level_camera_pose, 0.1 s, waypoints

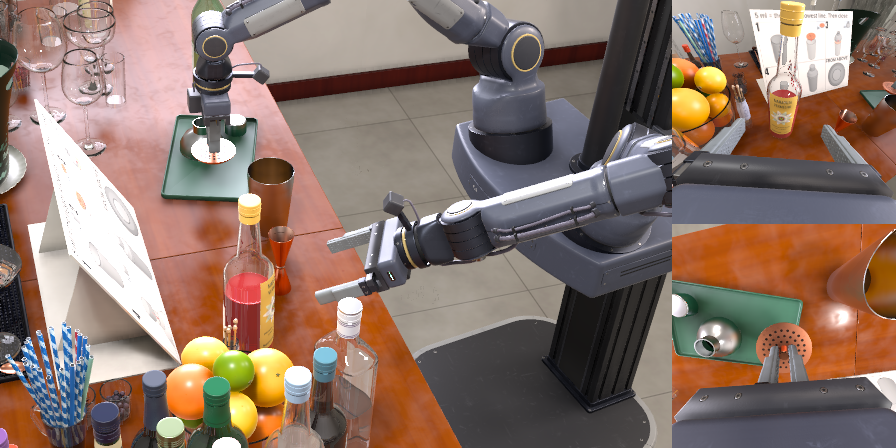R -161 1178 1720, -1 100 0, 23 0 -97, 13. L 54 1098 1278, -86 49 12, 14 0 99, 110. Base. Camera 1294, 3 62 78, 100 -6 0
R460795680499600500523500403013 L513774570414549512514500599110 B500500500

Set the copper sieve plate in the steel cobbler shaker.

R466784673500600499533500406000 L513774570414549512514501599110
